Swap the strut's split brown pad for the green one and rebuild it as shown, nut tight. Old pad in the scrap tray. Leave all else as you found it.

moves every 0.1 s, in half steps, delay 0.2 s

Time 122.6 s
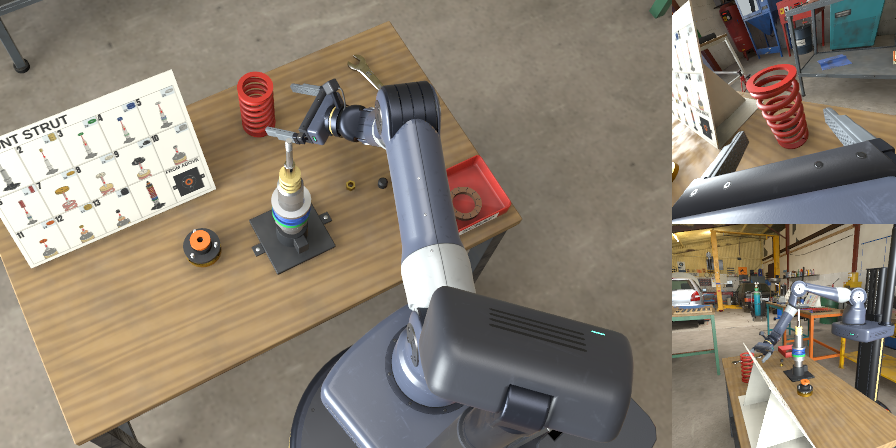C566 R481870485416537540543500590110e539776420

R452502522
R470498513
R487498506
hold
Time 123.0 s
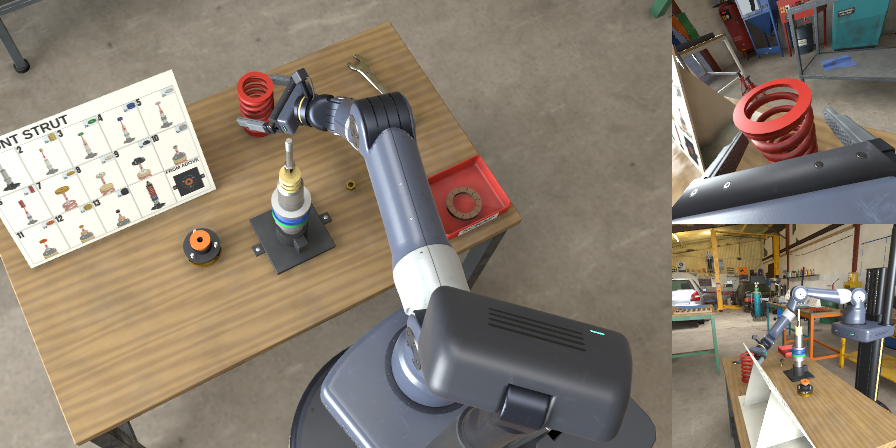C566 R470872490416537540543500590110e532781419

hold
R501498498500500500461
hold
hold
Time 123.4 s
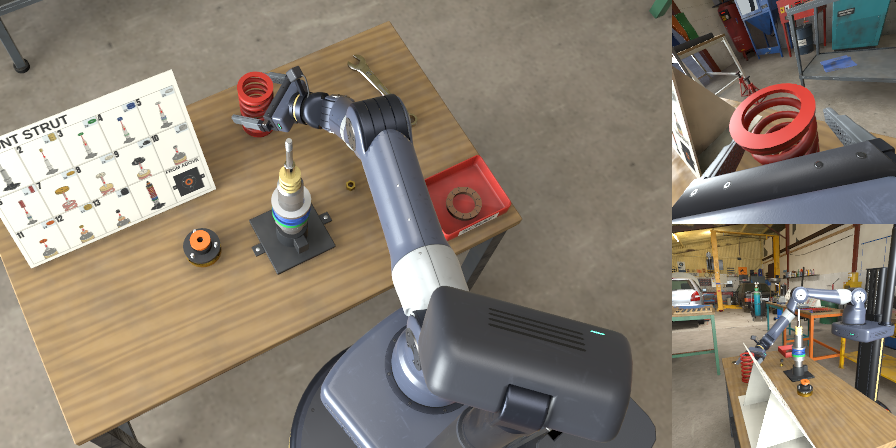C566 R469872490416537540543500590108e532781419

hold
hold
hold
hold
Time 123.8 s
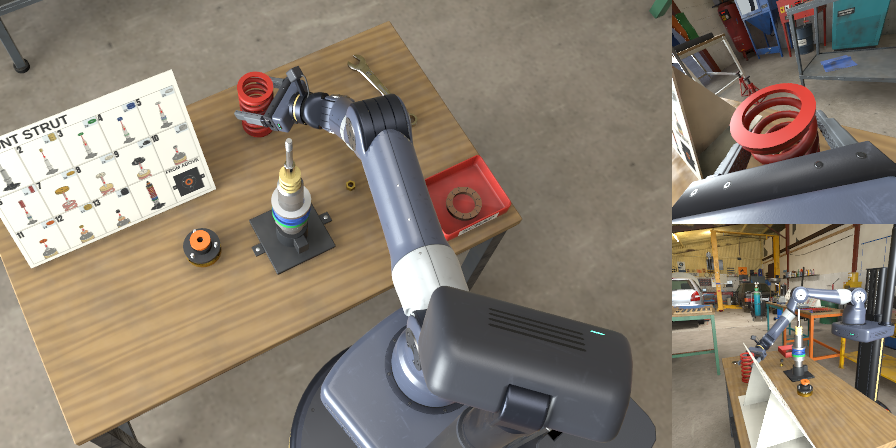C566 R469872490416537540543500590077e532781419

hold
R499498498500500500494
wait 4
R500480500
R501458498
R505420488
R512394471
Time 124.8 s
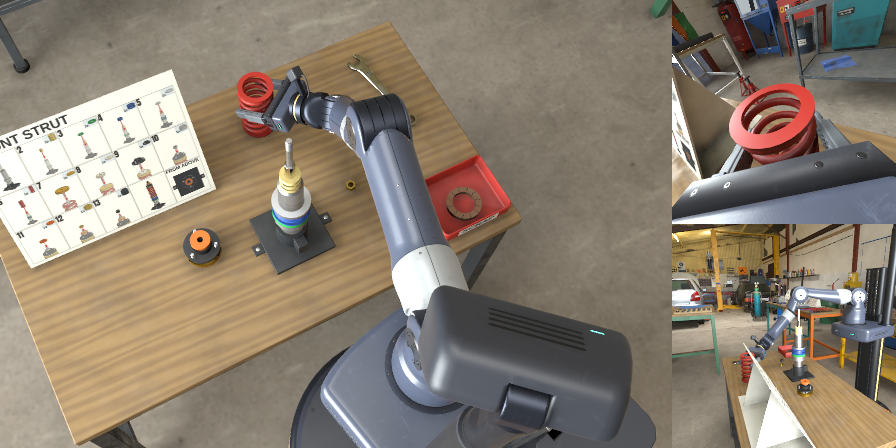C566 R469870490416538540543500590077e532778419

R517382453502498501500
R520388440
R520394434501496502500
R520394434
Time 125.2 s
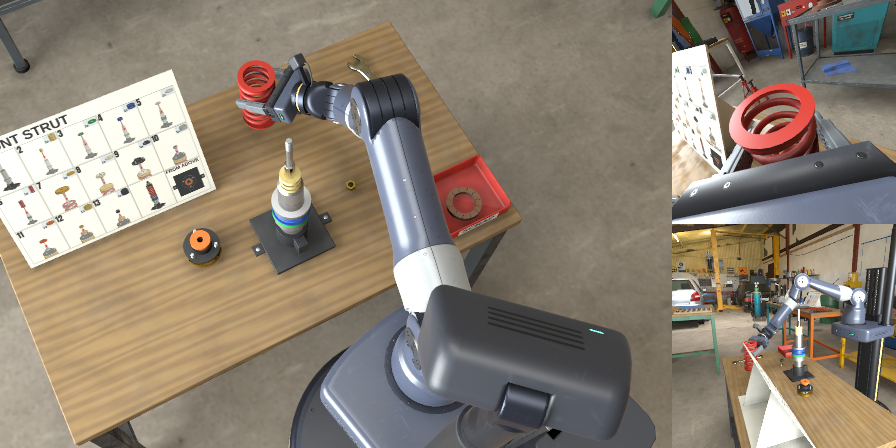C566 R472849482416538540543500590077e534753413

R520392434501496502500
R520390434500496500500
R519390438500494500500
R518386440502494501500
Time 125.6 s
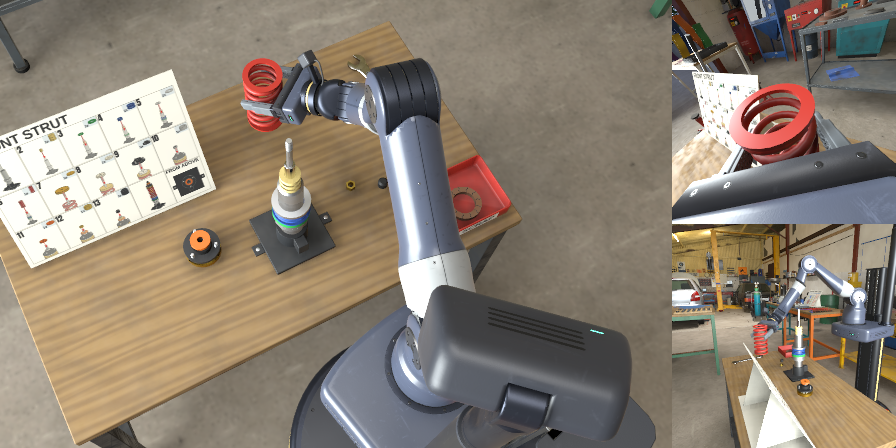C566 R477827468415538538541500591077e538731401

R517386445502496501500
R515384445501496502500
R515384445501494502500
R516382447501494502500
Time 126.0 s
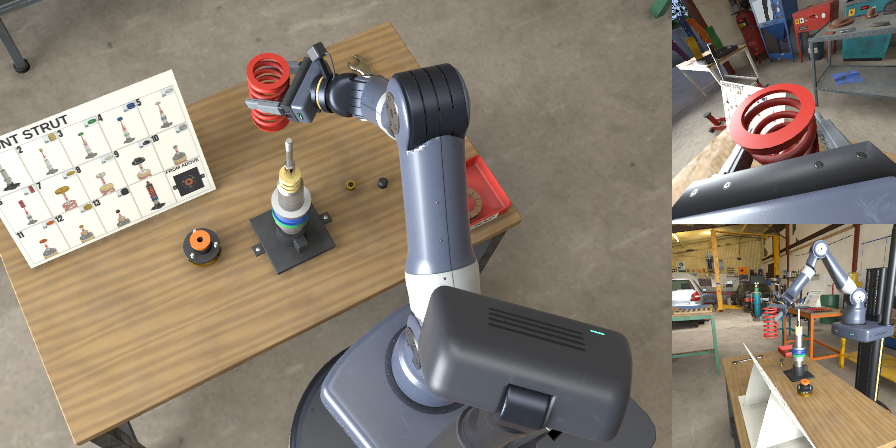C566 R480804455414538535538500593077e544713383

R513380446501494502500
R513382444502494501500
R514392435502494501500
R518402426
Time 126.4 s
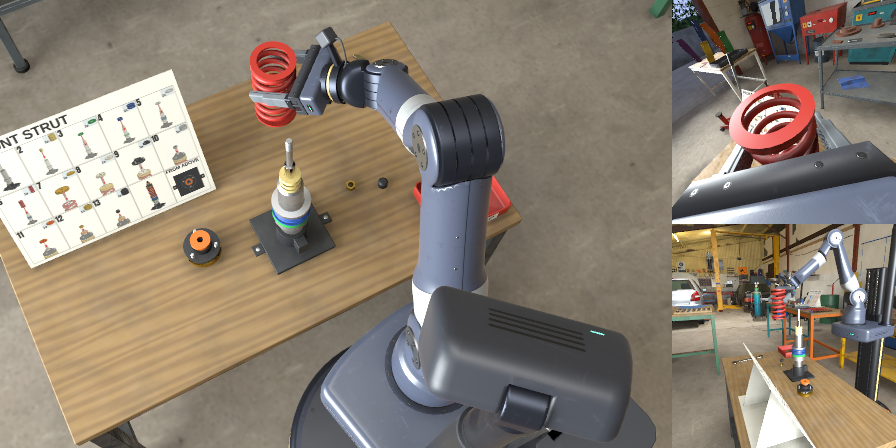C566 R483780443413538531534500594077e549701362

R522434414500498500500
R523466410500498500500
R517498432
R511524466
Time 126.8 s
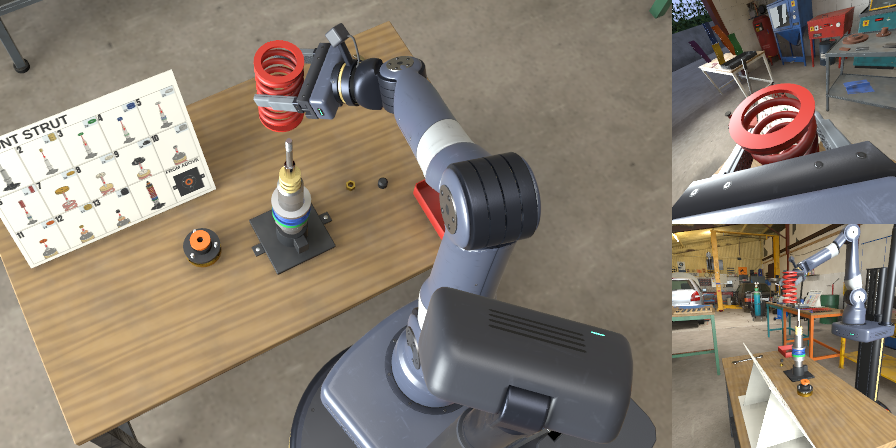C566 R488764424412538529531500595077e555695338

R505560490
R502588499
R502602499
R501602498
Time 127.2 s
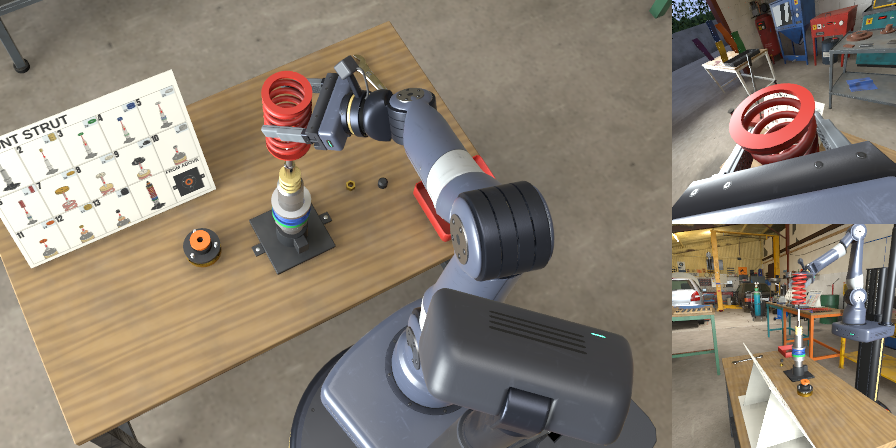C566 R489773420412537529531500595077e553696344

R503580497
R504550499
R504522499
hold
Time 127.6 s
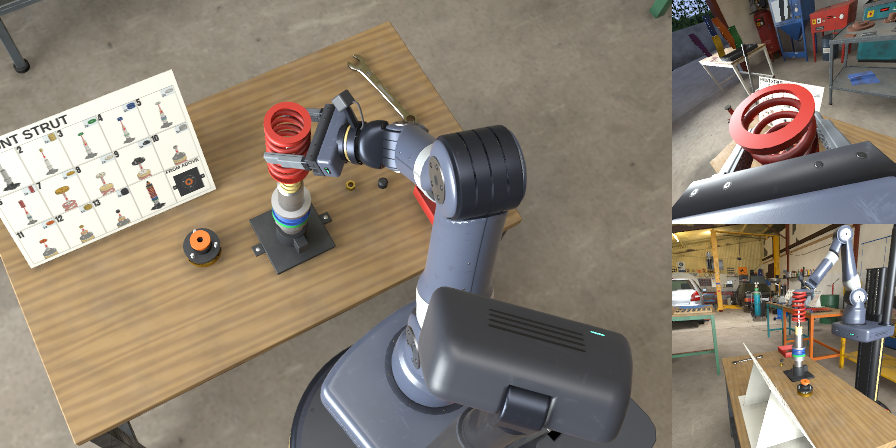C566 R489793420412537529531500595077e550700361

R501496498
hold
R501498498
R502512499
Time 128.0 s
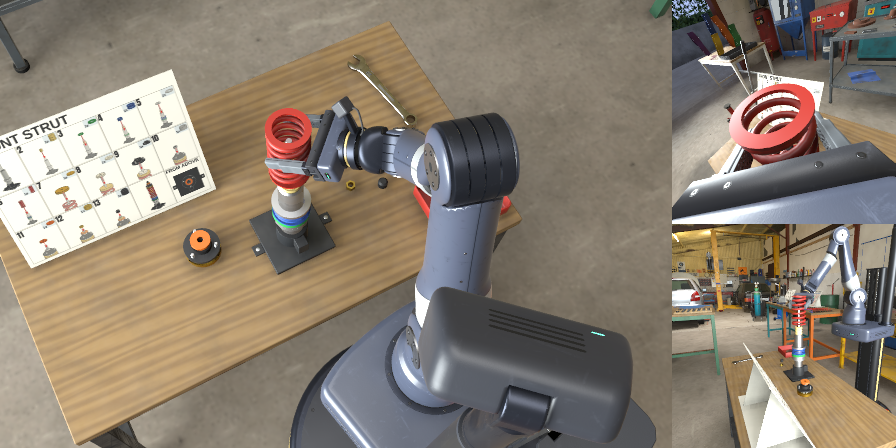C566 R489795420412537529531500595077e550701362

R502530499502500501500
R502548501
R502558499
R502552499
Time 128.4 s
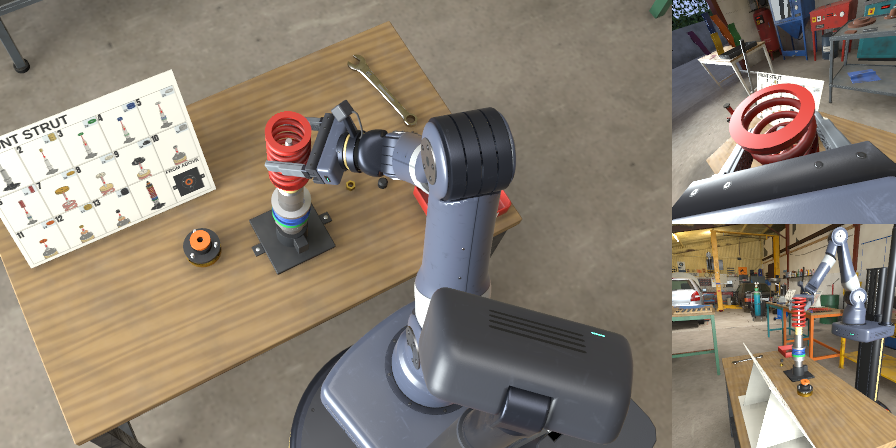C566 R489800420412537529531499595077e548704369

R503536497
R503538497
R503546497
R501556498
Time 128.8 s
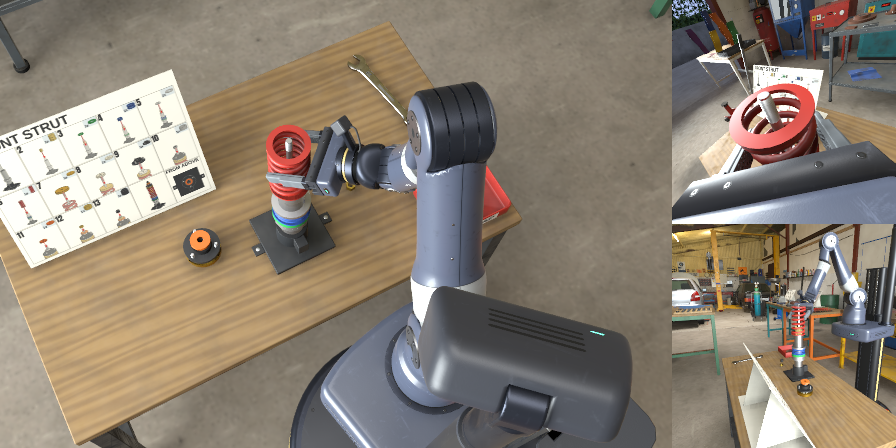C566 R489811420412537529531499595077e546710380

R501558498
R501544498
R501524498
R503510497
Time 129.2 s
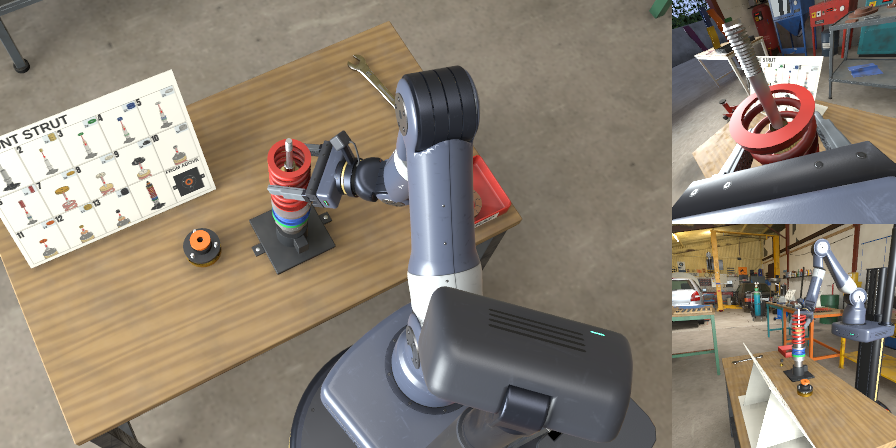C566 R489824420412537529531499595077e543720392

R503504497
R502500499
hold
R501498498
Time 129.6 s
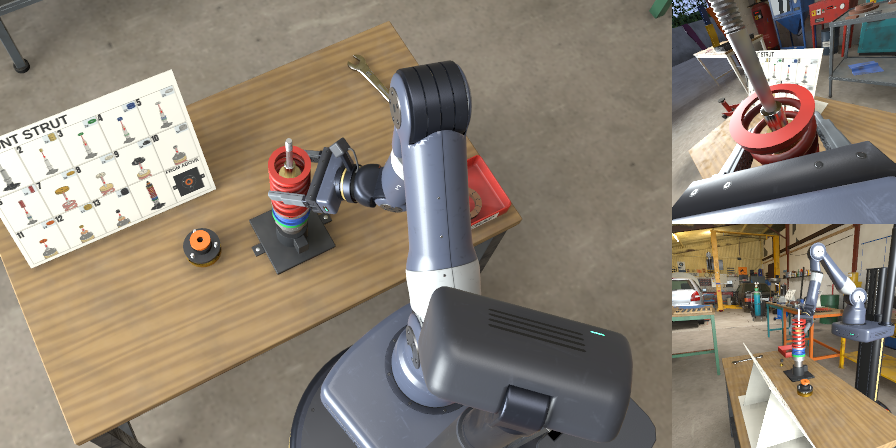C566 R489827420412537529531499595077e543722394

hold
R501500498500500500516
hold
hold
R500500500
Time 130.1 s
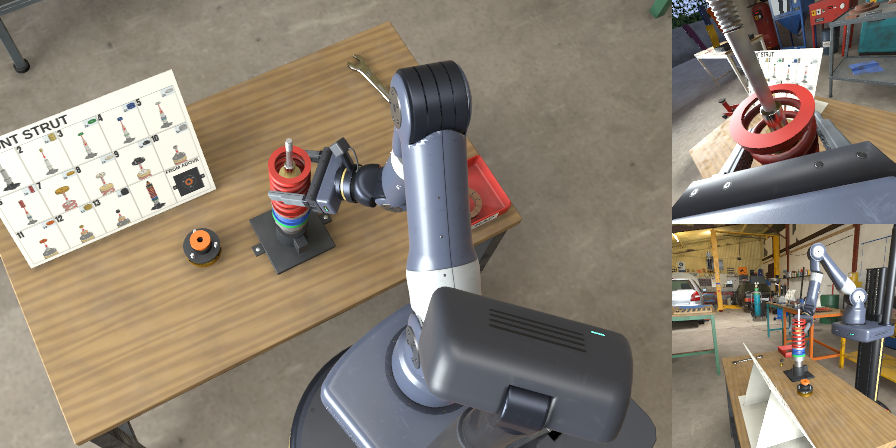C566 R489827420412537529531499595084e543722394

hold
hold
hold
R521500492
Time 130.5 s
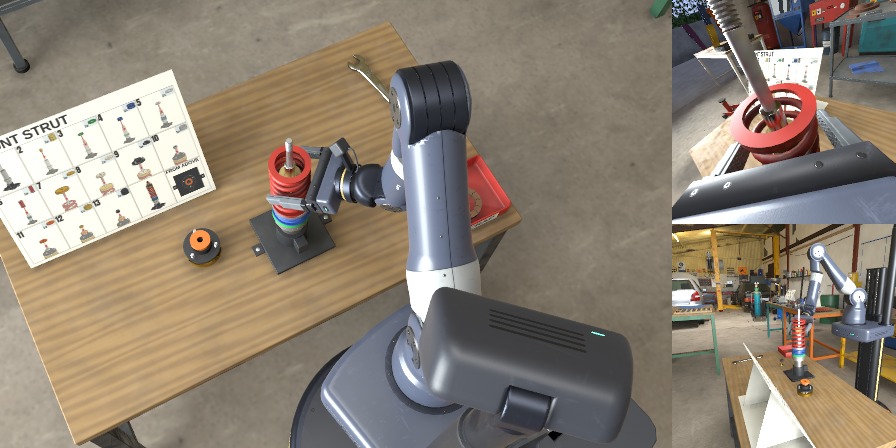C566 R489827420412537529531499595093e543722394

R540498486498500501518
R559486480498498499500
R567472480498492494500
R556440483497484488500
R531412491494476481500
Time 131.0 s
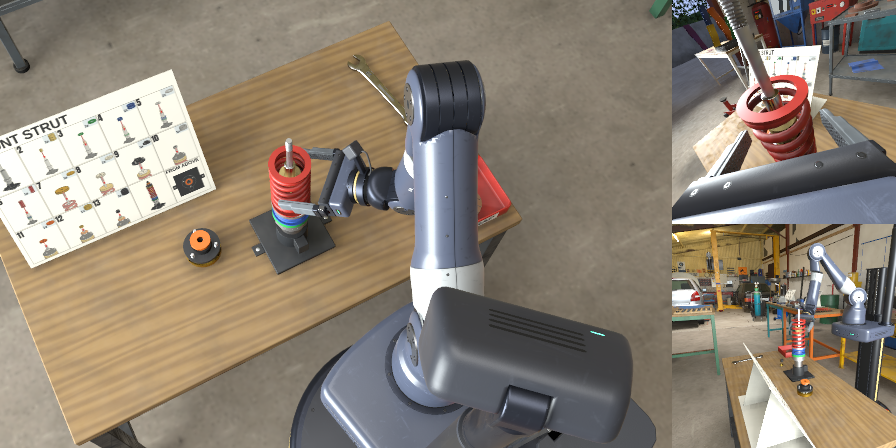C566 R500824416412539527529500596110e553718392

R503398495496470472500
R477404499496464466500
R444422500499460461500
R418442499501458456500
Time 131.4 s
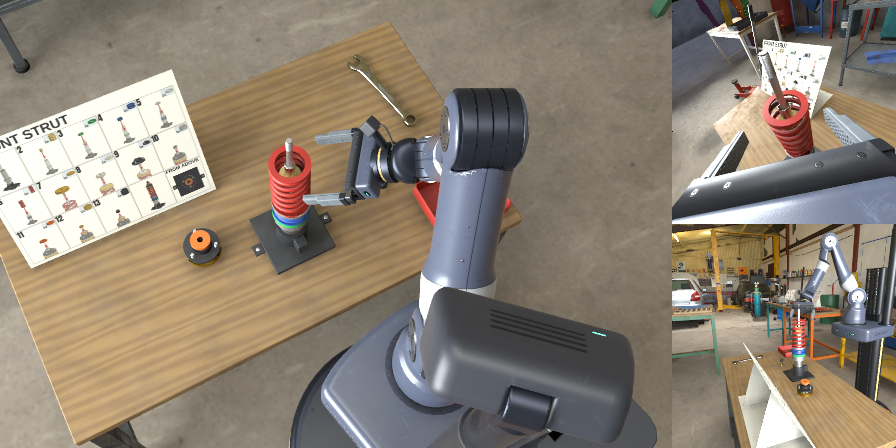C566 R503807415416553510511500599110e554702366

R401476496503458455500
R393508496506460457500
R394538494509464460500
R402556492512468463500
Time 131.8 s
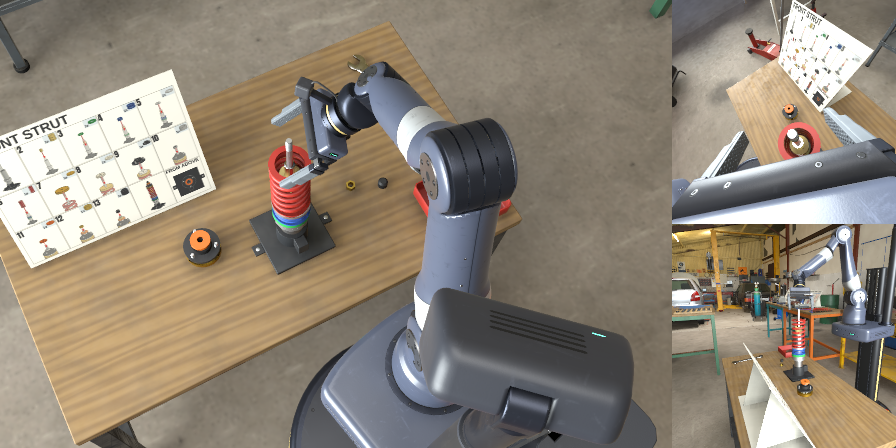C566 R485798414438578487479500598110e543701362

R410574491513472467500
R421584492514474471500
R433594491515476475500
R440602489516478476500
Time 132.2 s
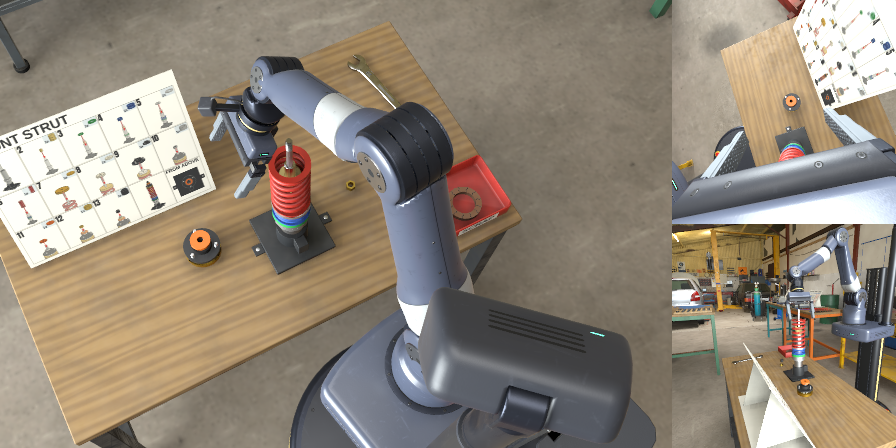C566 R461814413469594483454501589110e524710370

R451606490515480479500
R461612489515480479500
R474616489515482481500
R485616490514484485500
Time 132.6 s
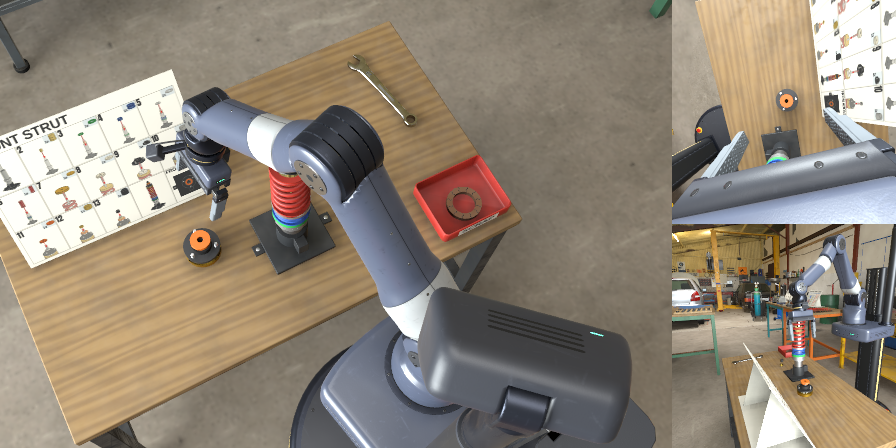C566 R451835411486598489442500581110e505725375

R496616493511488488500
R500612494508492491500
R503586495505494496500
R503554497504498499500
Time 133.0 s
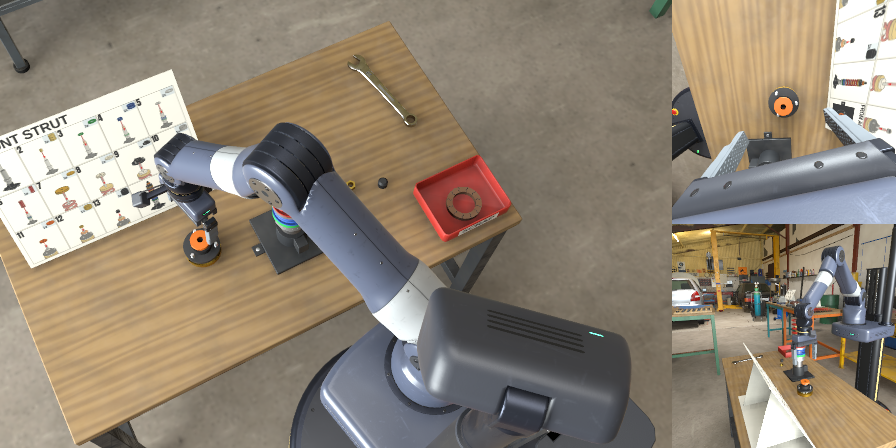C566 R447861409498600498433501574110e492741378

R504524499
hold
hold
hold
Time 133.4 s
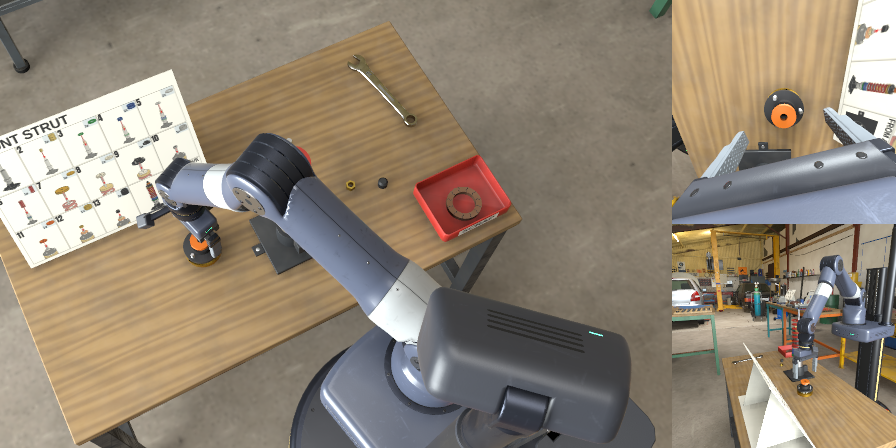C566 R448871408500600500432500573110e490746379

hold
hold
R502496501
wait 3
R504516499
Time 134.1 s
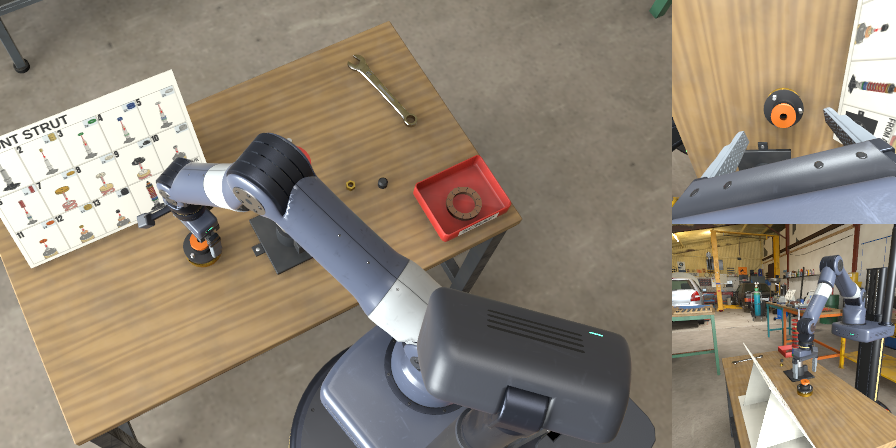C566 R448871409500600500432500573110e490746379

R504538499
R504564499
R504580499
R504574499
R504556499
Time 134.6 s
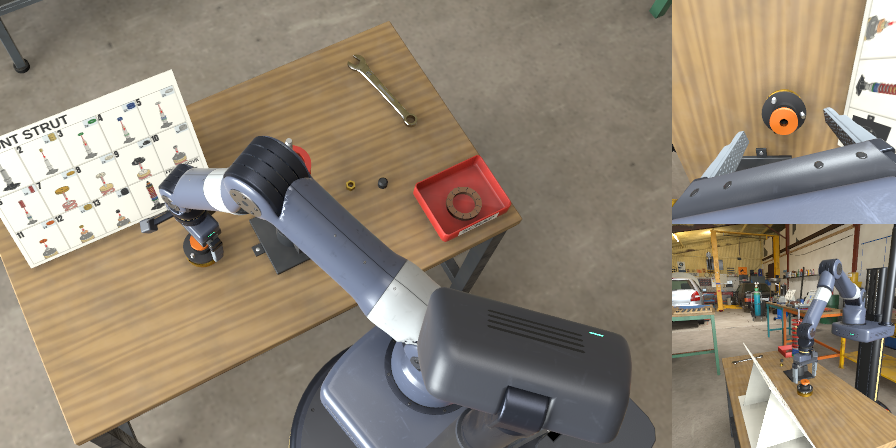C566 R448884409500600500432500573110e487755381

R502538499
R502522499
R502508499
hold
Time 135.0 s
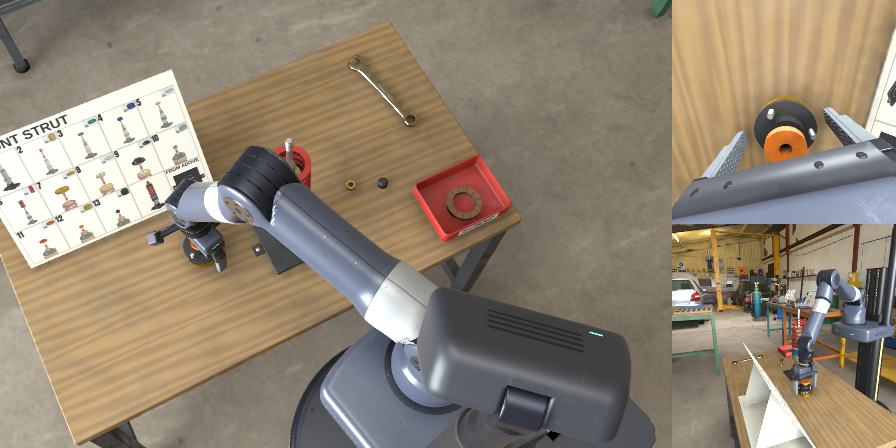C566 R448893409500600500432500573110e485763383

hold
R502498499500500500461
hold
hold
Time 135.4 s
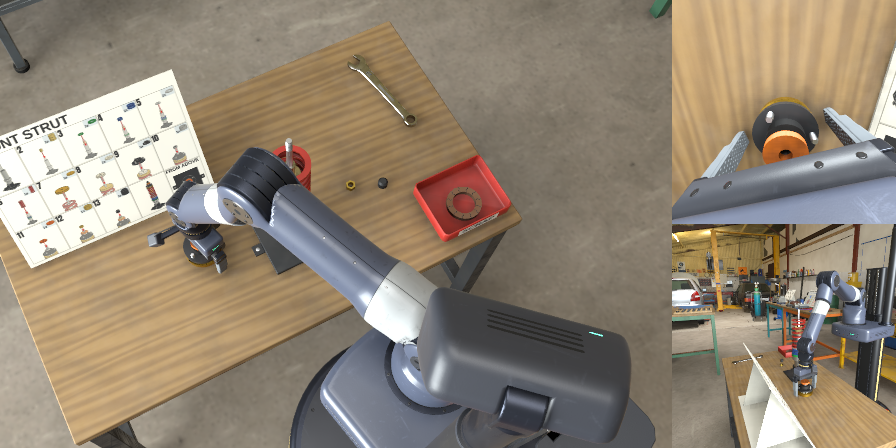C566 R448894409500600500432500573099e485763383

hold
hold
hold
hold
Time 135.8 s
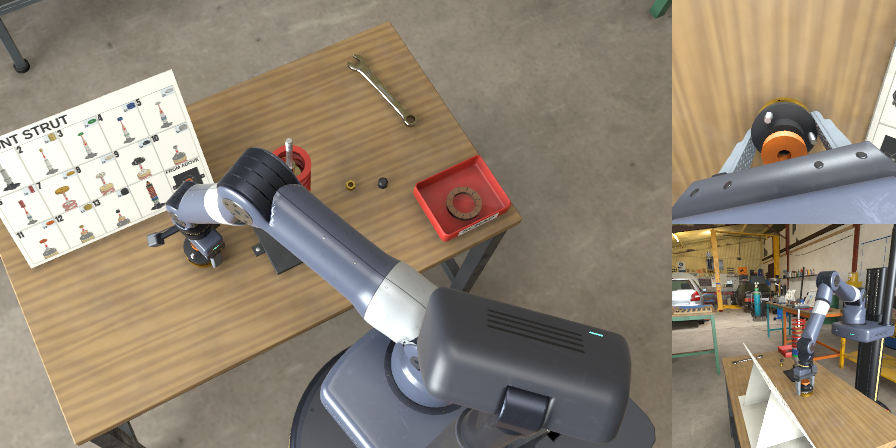C566 R448894409500600500432500573075e485763383

hold
R502498499500500500495
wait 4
R502482499
R502462499
R507428502
R515402502500498500500
R528392502500494500500
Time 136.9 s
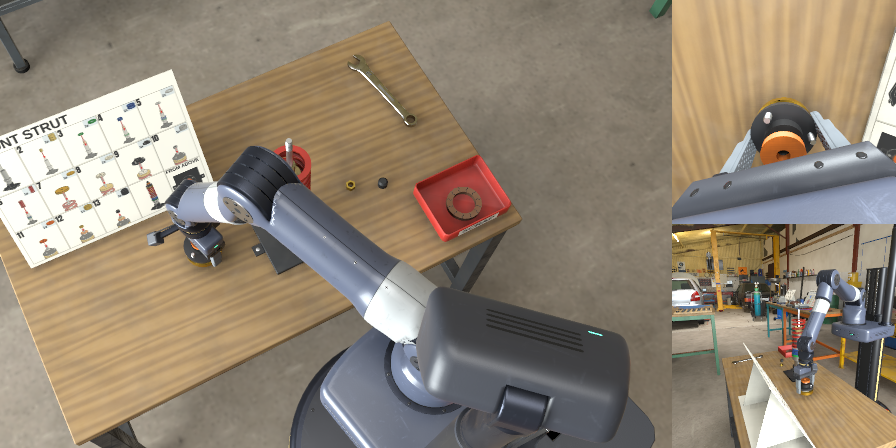C566 R448889408500600500432500573075e486757382

R538392503500492500500
R544396501500490500500
R542394500500488500500
R539394497500486500500
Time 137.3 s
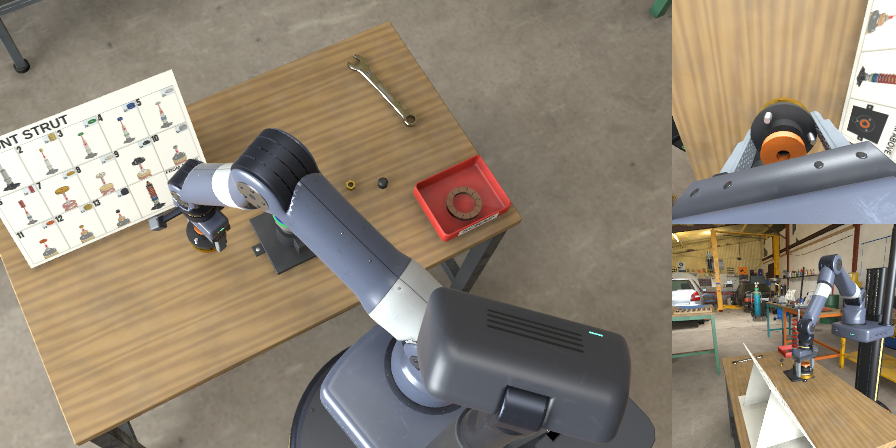C566 R455867409500600500429500570075e496737379

R537392497500484500500
R534396496499484498500
R532392497499482498500
R530392497500480500500
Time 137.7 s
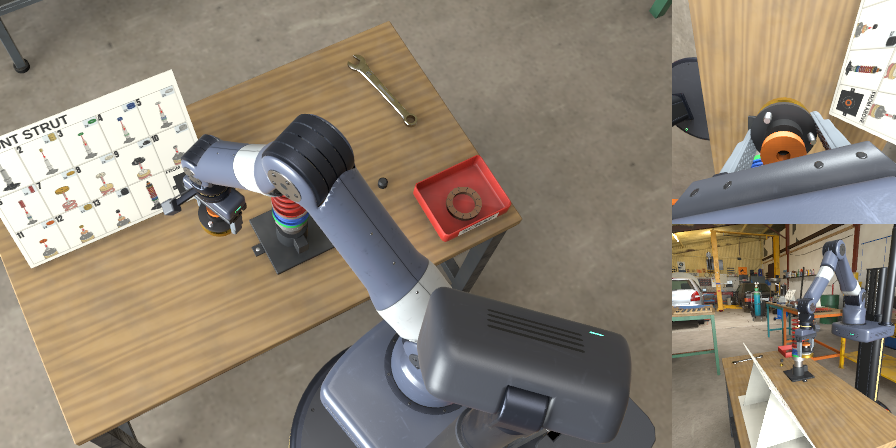C566 R463845408499600500421499562075e508721372

R529390498500478500500
R527392498500476500500
R527392500500472500500
R530390502500470500500
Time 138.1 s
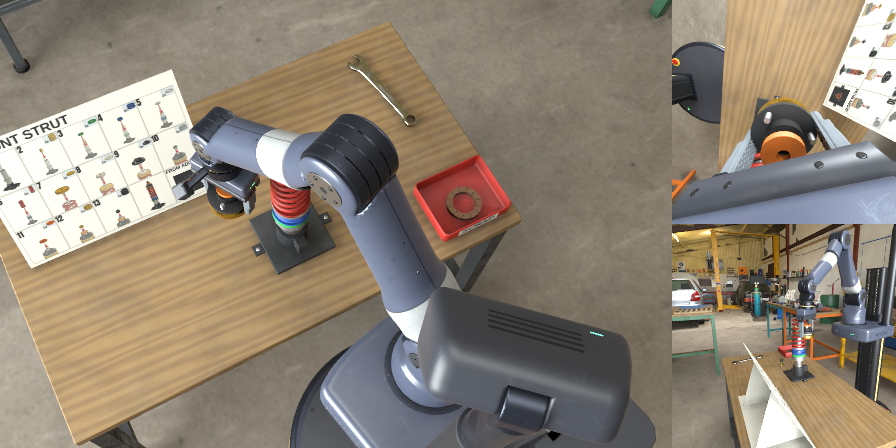C566 R469822408500600500413500549075e520709363

R532394503499468498500
R538396509499462498500
R547402517500458500500
R562418527500452500500
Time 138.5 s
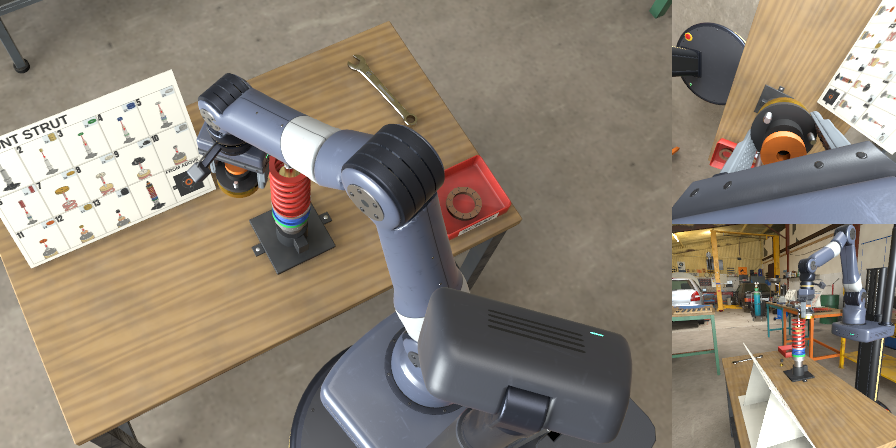C566 R476800408500600500404500527075e531702356

R575438536500446500500
R572472537499454498500
R558502533499468498500
R533518521500482500500
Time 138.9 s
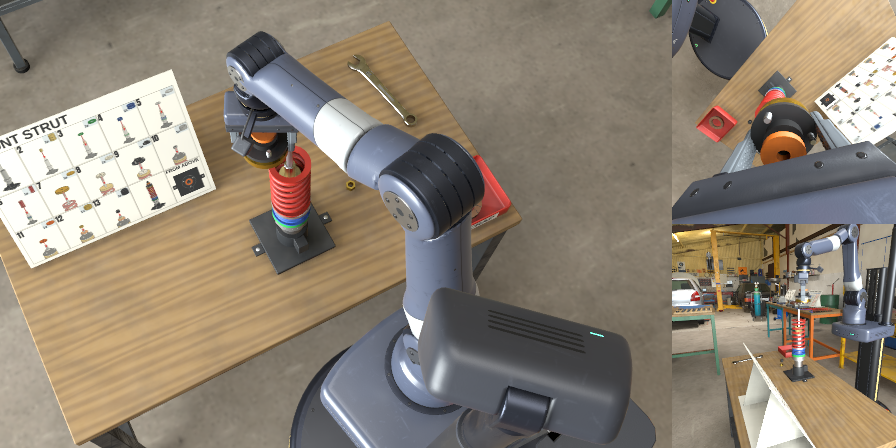C566 R489785414499600500400499491075e540699352

R515520508
R504512499
hold
hold
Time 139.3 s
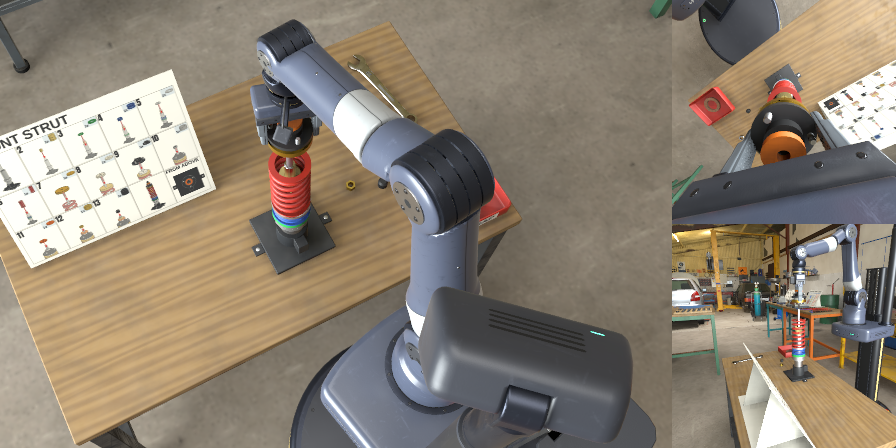C566 R496789418500600499402500479075e540699354

hold
R500496500
R498498501
R498502499
R499504498
R501504498
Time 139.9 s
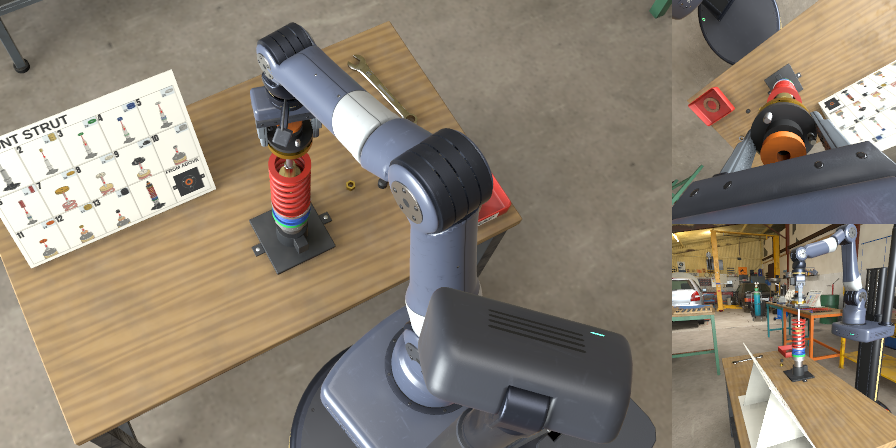C566 R495790418500600499402500480075e540700355

R502504499
R502504499
R502504499
R502504499
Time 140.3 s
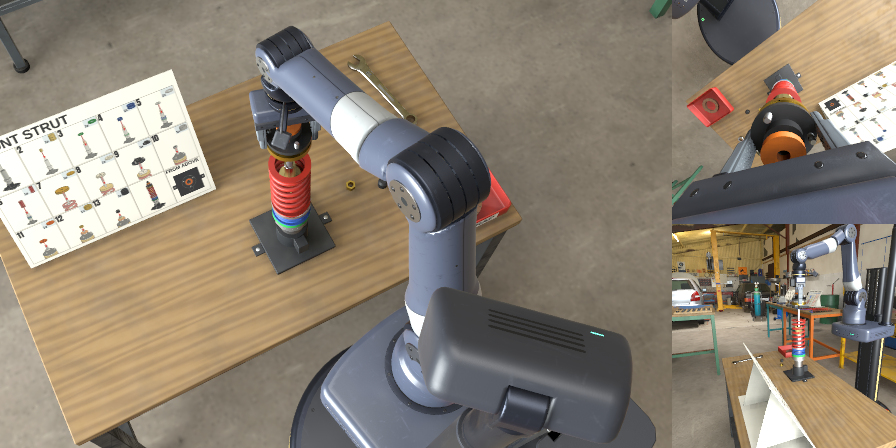C566 R495792418500600499402500480075e539700355

R502502499
R502500499
hold
hold
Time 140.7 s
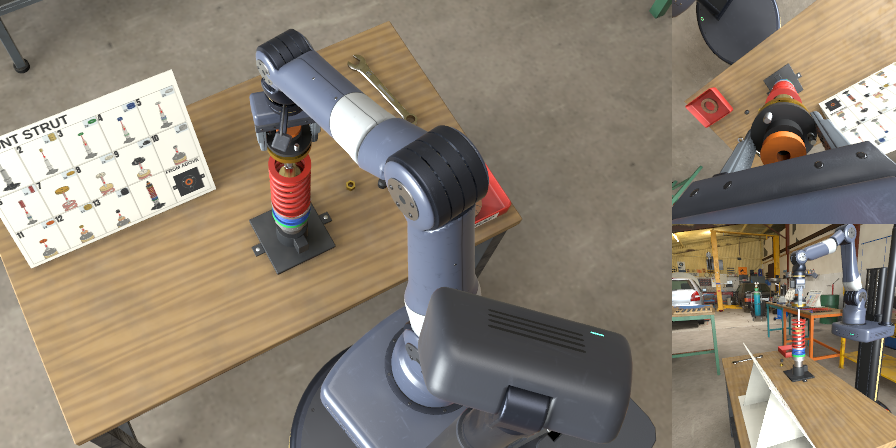C566 R495793418500600499402500480075e539700356

hold
R501504498
R501516498
R502522499
R502524499
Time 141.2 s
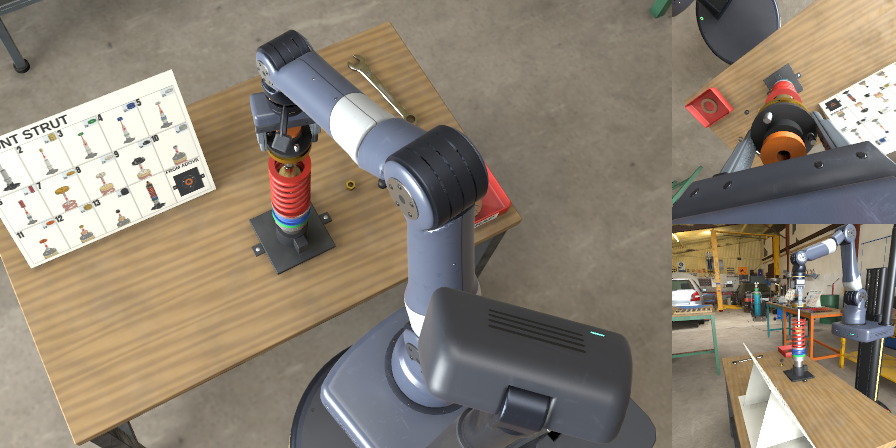C566 R495795418500600499402500480075e539700356

R502524499
R502524499
R502524499
R502524499
